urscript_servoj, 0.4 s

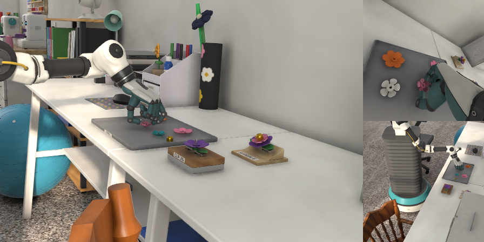R joints 26 -1 68 -30 -68 55, 568 -299 12, 0 0 -100, 66 -75 0, 18, tips 17 23 106, 17 68 107, 6 44 69, -10 40 61, -21 39 55. Torso joints 332. Base. Camera -227 -1174 291, 72 66 -22, 69 -73 5
servoj([0.4614, -0.0126, 1.1789, -0.5242, -1.1859, 0.9544])
rq_move(208)
set_thumb([0.017, 0.023, 0.106])
set_index([0.017, 0.068, 0.107])
set_middle([0.006, 0.044, 0.069])
set_ring([-0.010, 0.040, 0.061])
set_little([-0.021, 0.039, 0.055])
set_torso([0.332])
set_base([0.000, 0.000, 0.0000])

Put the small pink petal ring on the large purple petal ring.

servoj([0.4001, 0.1316, 1.3705, -0.3620, -1.2951, 0.8755])
rq_move(248)
set_thumb([0.017, 0.025, 0.106])
set_index([0.018, 0.063, 0.106])
set_middle([0.006, 0.044, 0.067])
set_ring([-0.010, 0.041, 0.060])
set_little([-0.021, 0.040, 0.054])
set_base([0.000, 0.000, -0.0001])
